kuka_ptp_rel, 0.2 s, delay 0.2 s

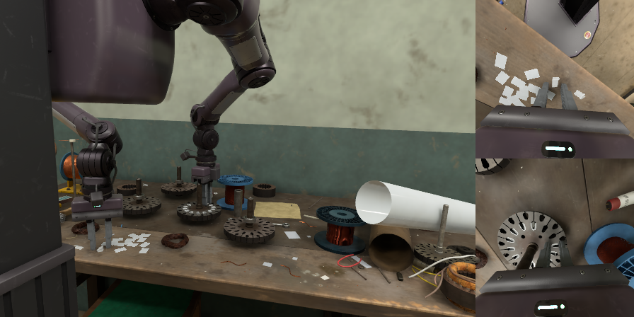R joints 76 -2 -114 54 -64 1 -118, 515 2 809, 0 -2 -100, 100 -5 0, 16. L joints 52 42 -114 120 -56 -49 20, 190 132 772, 1 0 -100, -65 76 -1, 24. Torso joints 802. Base. Camera -345 -435 1123, 92 35 -17, 36 -93 3

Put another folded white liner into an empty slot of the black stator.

R: PTP_REL {A1 0.00, A2 -0.03, A3 -0.01, A4 -0.05, A5 0.00, A6 0.02, A7 -0.01}
R: GRIP(26.6)
L: GRIP(10.2)
